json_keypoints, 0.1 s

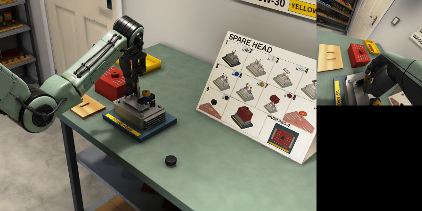R 725 19 140, 0 -1 -100, 84 54 0, 29, tips 19 32 148, 31 80 150, 8 80 150, -13 48 79. Base. Camera -168 -759 785, 68 51 -53, 59 -80 0
{"arm": {"points": [724.5, 19.8, 259.7, 704.2, 5.7, 139.7, 745.4, 32.0, 139.6], "thumb": [19.2, 32.0, 148.3], "index": [31.1, 80.2, 149.6], "middle": [8.4, 79.8, 149.6], "ring": [-13.3, 48.3, 79.4]}, "base": [0.0, 0.0, 0.000]}

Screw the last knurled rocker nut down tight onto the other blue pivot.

{"arm": {"points": [725.1, 18.0, 259.5, 712.1, 2.4, 139.5, 738.3, 33.7, 139.6], "thumb": [19.2, 35.9, 148.3], "index": [31.1, 76.3, 149.6], "middle": [8.4, 75.0, 149.6], "ring": [-13.2, 48.3, 79.1]}}
